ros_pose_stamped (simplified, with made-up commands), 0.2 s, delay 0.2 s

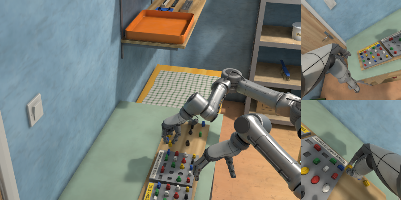R 684 -199 83, 0 0 -100, 100 -7 0, 2, tips 17 38 134, 17 65 135, 7 47 70, -11 45 61. L 550 246 278, 0 0 -100, -100 0 0, 104, tips 9 10 133, 25 -112 135, 6 -113 135, -11 -113 131. Base. Camera 751 1284 1164, 2 -86 -50, -100 -2 1
right_pose: {position: {x: 0.6844, y: -0.1985, z: 0.0831}, orientation: {x: 0.733, y: 0.680, z: 0.000, w: 0.002}}
right_gripper: {position: 0.0021}
right_thumb: {thumb_x: 0.0165, thumb_y: 0.0380, thumb_z: 0.1338}
right_index: {index_x: 0.0173, index_y: 0.0653, index_z: 0.1349}
right_middle: {middle_x: 0.0066, middle_y: 0.0475, middle_z: 0.0699}
right_ring: {ring_x: -0.0108, ring_y: 0.0454, ring_z: 0.0612}
left_pose: {position: {x: 0.5495, y: 0.2457, z: 0.2782}, orientation: {x: 0.707, y: -0.707, z: -0.002, w: 0.000}}
left_gripper: {position: 0.1037}
left_thumb: {thumb_x: 0.0088, thumb_y: 0.0099, thumb_z: 0.1331}
left_index: {index_x: 0.0249, index_y: -0.1125, index_z: 0.1348}
left_middle: {middle_x: 0.0065, middle_y: -0.1126, middle_z: 0.1353}
left_ring: {ring_x: -0.0114, ring_y: -0.1132, ring_z: 0.1313}
base: {forward: 0.0000, left: 0.0000, turn_left: 0.000}

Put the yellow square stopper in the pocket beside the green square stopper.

right_pose: {position: {x: 0.6824, y: -0.0884, z: 0.0778}, orientation: {x: 0.768, y: 0.640, z: -0.001, w: 0.000}}
right_gripper: {position: 0.0003}
right_thumb: {thumb_x: 0.0172, thumb_y: 0.0486, thumb_z: 0.1304}
right_index: {index_x: 0.0186, index_y: 0.0558, index_z: 0.1319}
right_middle: {middle_x: 0.0066, middle_y: 0.0485, middle_z: 0.0675}
left_pose: {position: {x: 0.5493, y: 0.2461, z: 0.2784}, orientation: {x: 0.707, y: -0.707, z: -0.001, w: 0.001}}
